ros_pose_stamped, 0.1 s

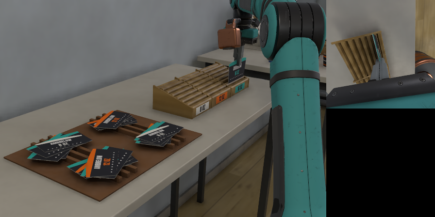R 496 -728 104, 0 0 -100, -100 6 0, 0. Camera 16 602 430, 48 -81 -34, -86 -51 2
pose: {position: {x: 0.4956, y: -0.7283, z: 0.1044}, orientation: {x: -0.686, y: 0.727, z: 0.000, w: 0.003}}
gripper: {position: 0.0000}

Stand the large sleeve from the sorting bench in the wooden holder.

pose: {position: {x: 0.4949, y: -0.7277, z: 0.0858}, orientation: {x: -0.686, y: 0.727, z: 0.000, w: 0.003}}
